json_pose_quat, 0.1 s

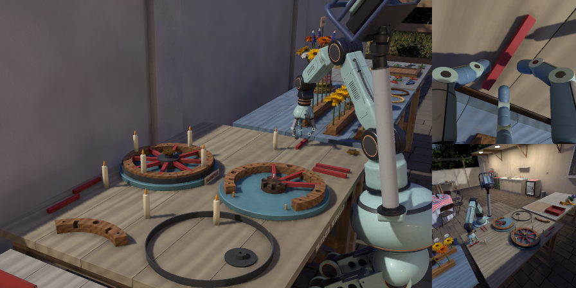R 369 -319 46, 0 0 -100, 100 0 0, 40, tips 0 -28 147, 24 14 146, -24 14 147. Base. Camera -268 1702 753, 45 -83 -34, -88 -48 1
{"arm": {"position": [0.369, -0.319, 0.046], "rotation": [0.001, 0.706, 0.708, 0.001], "gripper": 0.040, "thumb": [0.000, -0.028, 0.147], "index": [0.024, 0.014, 0.146], "middle": [-0.024, 0.014, 0.147]}, "base": [0.000, 0.000, 0.000]}

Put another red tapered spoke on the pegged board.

{"arm": {"position": [0.368, -0.312, 0.031], "rotation": [0.001, 0.710, 0.705, 0.001], "gripper": 0.041, "middle": [-0.025, 0.014, 0.146]}}
